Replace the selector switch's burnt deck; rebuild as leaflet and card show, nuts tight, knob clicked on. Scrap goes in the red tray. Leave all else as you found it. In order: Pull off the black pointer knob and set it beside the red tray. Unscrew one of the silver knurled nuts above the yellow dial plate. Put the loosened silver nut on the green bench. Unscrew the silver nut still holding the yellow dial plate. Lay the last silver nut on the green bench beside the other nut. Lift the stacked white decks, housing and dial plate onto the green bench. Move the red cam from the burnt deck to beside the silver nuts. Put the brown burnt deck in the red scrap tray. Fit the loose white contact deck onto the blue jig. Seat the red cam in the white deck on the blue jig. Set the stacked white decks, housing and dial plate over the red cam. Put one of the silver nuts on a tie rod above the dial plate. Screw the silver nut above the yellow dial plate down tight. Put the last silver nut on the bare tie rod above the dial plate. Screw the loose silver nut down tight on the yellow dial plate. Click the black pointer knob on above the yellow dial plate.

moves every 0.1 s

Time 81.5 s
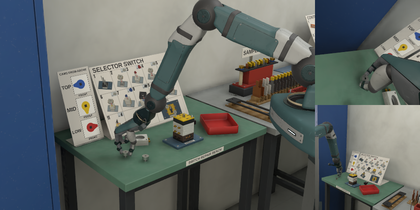C521 R468683614500600500410500544010t515529624i515562625m506545562e535554586

R500500500t500497500i500502500
Rt500495500i500504500
Rt501491500i500509500m500500502
Rt501495500m500497505
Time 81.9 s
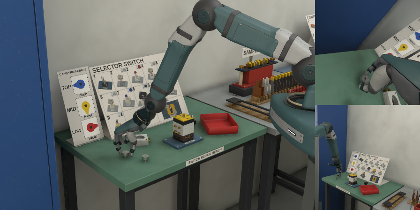C521 R468683614500600500410500544018t515523625i515568625m506545563e535554586

Rm500499506
Rm500500506
Rm500500506
Rm500500505
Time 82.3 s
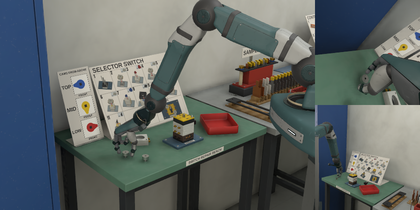C521 R468683614500600500410500544023t515521624i515573625m506544570e535554586

Rm500500502
Rm500500502
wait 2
R500490500t500492500i500508500
R502480501t500484500i500516500
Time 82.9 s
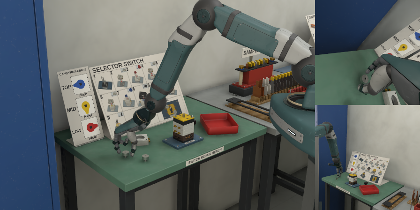C521 R468682614500600500410500544025t515519625i515575626m506543574e535553586

R514475508500502500500
R527474517500505500500
R537476524500508500500
R541479526500509500500
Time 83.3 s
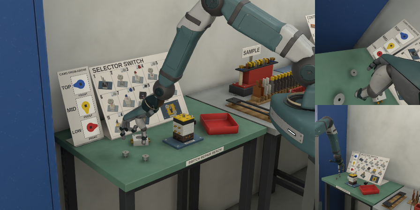C521 R478671620499600500413499550046t515505625i515589626m506543574e543542587

R543481527500509499500
R543481528500509499500
R544481529500510500500
R544481529500511500500
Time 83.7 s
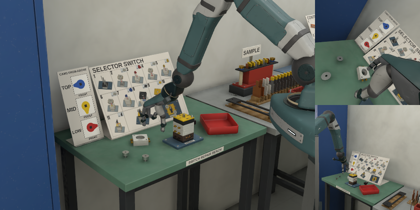C521 R496663631499600500421499561047t515504624i515589625m506543574e554532592

R544481528499511499500
R544482528500511499500
R543484528500510499500
R539487526500509499500
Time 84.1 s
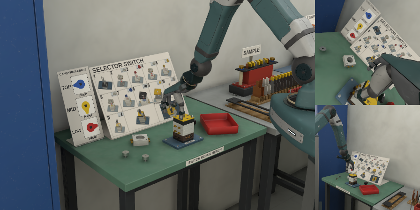C521 R514655642499600500432499573047t515504624i515589625m506543574e565525594

R529494519500507500500
R519501512500505500500
R510503507
hold
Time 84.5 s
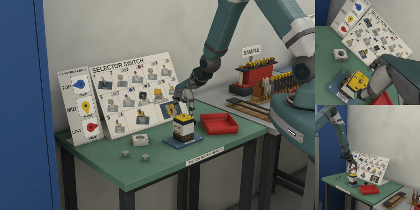C521 R523654647499600500438500578047t515504624i515589625m506543574e570523596

hold
hold
hold
Rt500498500i501503500m500500504
Rt500493500i503509500m499505522
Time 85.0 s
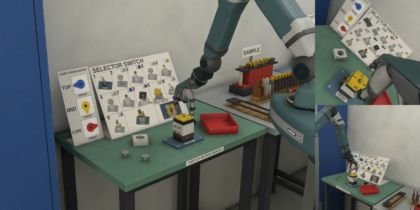C521 R523654648500600500438500578049t515503625i516591626m506543577e570523596

Rt500488499i506511500m499522541
Rt500486499i506510500m500554544
Ri505508499m501552527
Ri503505499m502539508
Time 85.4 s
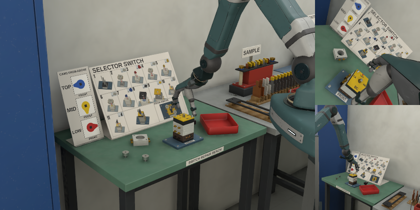C521 R523654648500600500438500578096t515488623i523605625m506595626e570523596

Rm501517500
hold
hold
R500506500t500510501i500495501m500495499
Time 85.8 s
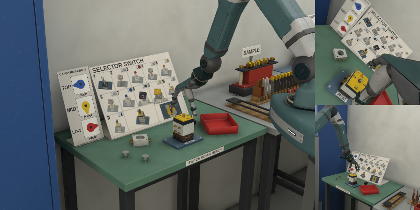C521 R523655648499600500438500578096t515488623i524605624m506605626e570523596

R500513500t500516501i500488501m500489499
R500522500t500514501i500487501m500489500
R499528500t500505500i500490500m500494500
R500530500t500502500i500496500m500495500
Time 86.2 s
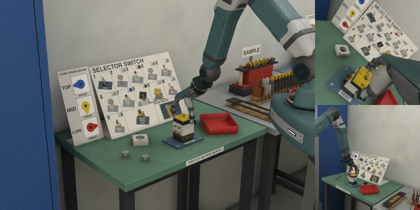C521 R523665648500600500438500578074t515503624i524590626m506594625e566529601

R500528500t500502500i500501500m500499500
R500522500t500506500i500501500m500498500
R500516500t500501500i500499500m500497500
R500508500t500503500
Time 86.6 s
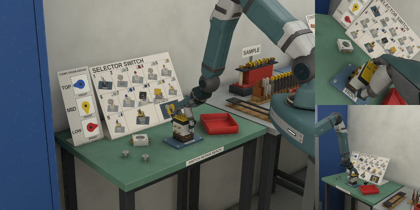C521 R523673647500600500438500578069t515506624i524590626m506591625e562537605

Rt500498500
hold
hold
Rt500511500i500490500m500488500
hold
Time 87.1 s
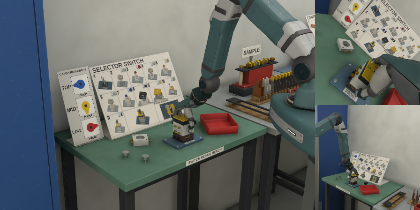C521 R523673648500600500438500578059t515510625i524584626m506583625e562537606

Ri500490500m500494500
Rt500497500i500496500m500501500
Rt500505499i500499499m500497499
Rt500512499i500496499m500493499
Rt501519498i499493499m500491498
hold
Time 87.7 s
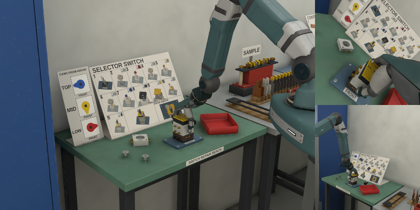C521 R523673648500600500438500578053t515512624i524580625m506580625e562537606

R500497500t501518497i499491499m500490498
R500493500
R500489500
R500487500t501518498
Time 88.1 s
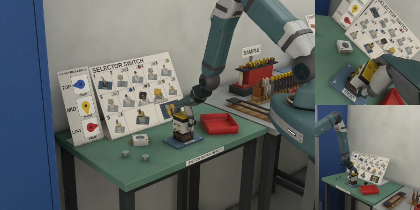C521 R523671648499600500438500578053t515512624i523580625m507580625e563535605

R501485500
R500485500
R500485500
R500485500
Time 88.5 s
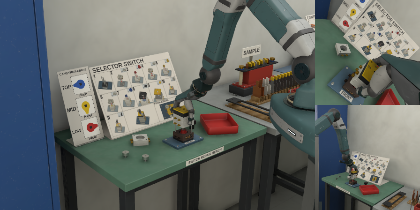C521 R523665648500600500438500578053t516512624i523580625m507580625e565531602

R501486500
R501486500
R500486500
R500485500
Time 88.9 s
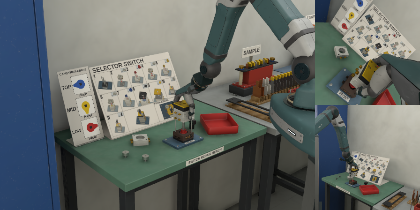C521 R523659648500600500438500578053t516512624i523580625m507580625e567527599

R500485500
R500486500
R500486500
R500487500
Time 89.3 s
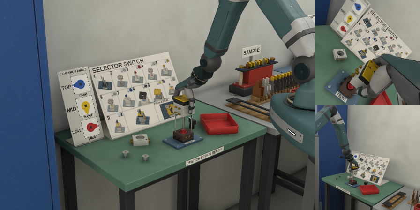C521 R523653648500600500438500578053t516512624i523580625m507580625e570523596

R500489500
hold
hold
hold
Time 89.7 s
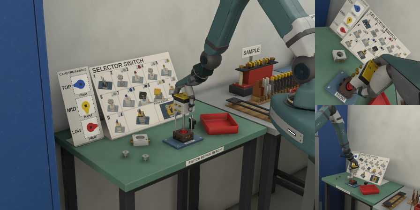C521 R523651648500600500438500578053t516512624i523580625m507580625e571521594

R495497492500498500500
R488496483500495500500
R480501471500492500500
R473510461500490500500
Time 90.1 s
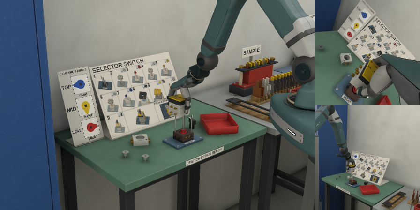C521 R517652639500600500431500573053t516512624i523580625m507580625e569521592

R470518457500488500500
R470523458500488500500
R475534464500491500500
R482544473499493500500
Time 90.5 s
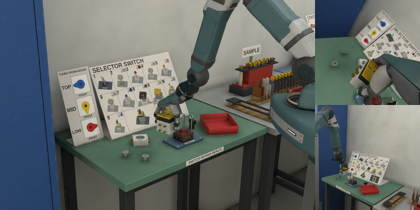C521 R506664623500600500421500561053t516512624i523580625m507580625e558527589

R489547485
R495543494500499501500
R499531497
R500519498
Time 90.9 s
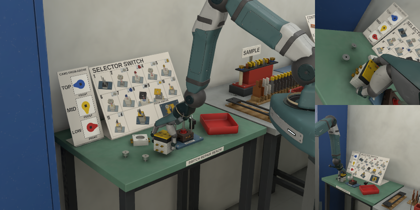C521 R504680621500600500420500559053t516512624i523580625m507580625e547541594

R500511500
R500509500t500514499i500494500m499493499
R500505500t500505500i500498500m500498500
Rt500499500i500501500m500501500
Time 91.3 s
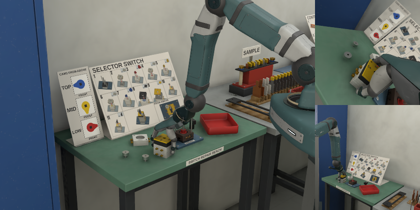C521 R504683621499600500420500559054t515511624i524580625m506580625e545545595

Rt500497500i500503500m500503500
Rt500495500i500505500m500505500
Rt500492500i500508500m500508500
Rt500495500i500506500
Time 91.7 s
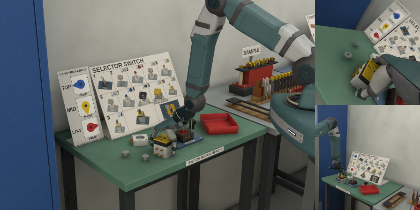C521 R504684621499600500420500559068t515505625i524588625m506587625e545545595

hold
Rm500501500
hold
Rt500501500
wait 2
R500490500
R500478500
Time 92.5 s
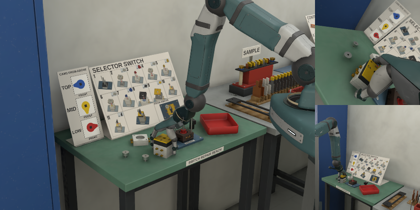C521 R504682621500600500420500559070t515504624i524589625m506589625e546544595

R500469500
R501465501t500506500i500494500m500494500
R504460505500501500500t500512500i500488500m500488500
R508458511500503500500t500511500i500488500m500488500
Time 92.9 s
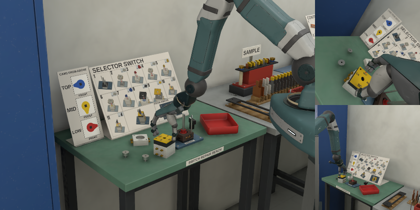C521 R504667622499600500420499560058t515510625i524583625m506584625e553532590

R517463523500506500500t500511500i500488500m500488500
R525470535500509499500t500510500i500495500m500493500
R530478542500511499500i500495500m500495500
R531485544500512500500t500503500i500496500m500496500
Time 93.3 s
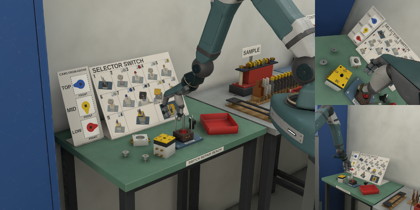C521 R514654634500600500428500569035t515522625i524573625m506572625e565522590

R528499539500511500500i500499500m500499500
R523514532500508500500t500506499i500496499m500496499
R514527519500505499500t500503499i500498499m500498499
R506534508t500508498i500495499m500496499
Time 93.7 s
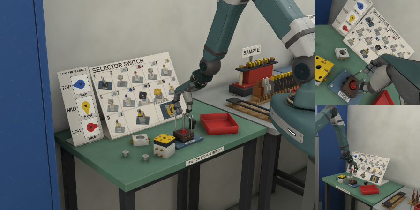C521 R523658647500600499437500578027t516526624i524568625m506568625e568526598

R502536502501500500500t500498501i500501501m500501501
R501534500
R501527500
R500519500t500498500
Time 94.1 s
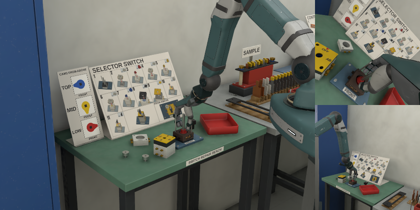C521 R524672647500600500437500578029t515525625i524569626m506569625e562536605

R500510500
hold
hold
hold
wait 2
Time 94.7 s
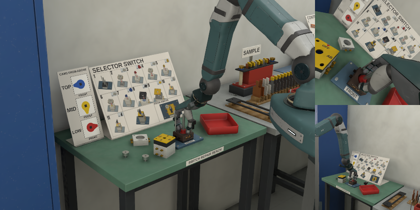C521 R524675647500600500437500578030t515524624i524569626m506569626e562538606

Rt500506500i500493500m500494500
Rt500503500i500497500m500498500
Rt500506499i500496499m500497499
Rt500509498i500496498m500496498
